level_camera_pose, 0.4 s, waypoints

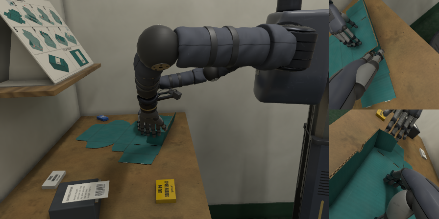R -86 471 1140, -2 100 -2, -23 -2 -97, 89, tips 15 -6 124, 21 99 125, 4 99 125, -12 100 122, -28 98 106. L -53 411 862, -1 94 -34, -1 -34 -94, 29, tips 55 -104 74, 27 -144 97, 5 -152 104, -19 -145 97, -40 -123 86. Base. Camera 487, -1 31 95, 100 4 0
R478618535498600498477498403089t500500500i500500500m500500500r500500500l500500500 L487603465499594466499466406029t500500500i500500500m500500500r500500500l500500500 B500500500

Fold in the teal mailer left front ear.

R479623535500600498478498402075t493516501m502493502l500502499 L479602473495591459491459409030m498497497r501501500l500499499
